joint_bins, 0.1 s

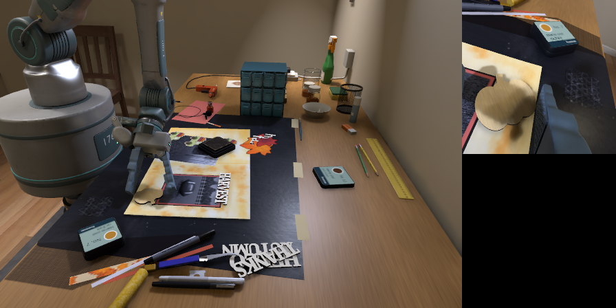R joints 12 48 135 -103 54 -2, 368 -273 774, -2 -81 -59, -100 -3 8, 79. Torso joints 126. Camera 673 -793 1196, -12 85 -51, 99 14 0

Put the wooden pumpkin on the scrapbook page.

128 122 130 131 125 122 231 128
